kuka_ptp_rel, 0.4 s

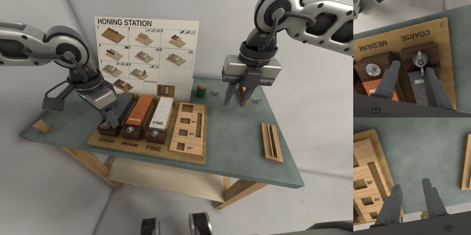R joints 97 52 -83 115 -81 99 -101, 390 -201 132, 0 0 -100, -26 -97 0, 32. L joints 117 44 -118 114 -75 75 22, 396 176 79, -1 0 -100, 67 75 0, 38. Torso joints 391. Base. Head -5 48. Camera 119 -7 382, 66 -6 -75, -9 -100 0

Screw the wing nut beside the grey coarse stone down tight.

R: PTP_REL {A1 -0.09, A2 -0.01, A3 -0.06, A4 -0.05, A5 -0.09, A6 -0.08, A7 -0.06}
L: PTP_REL {A1 0.81, A2 2.99, A3 -2.22, A4 1.55, A5 -1.21, A6 -0.92, A7 -0.56}
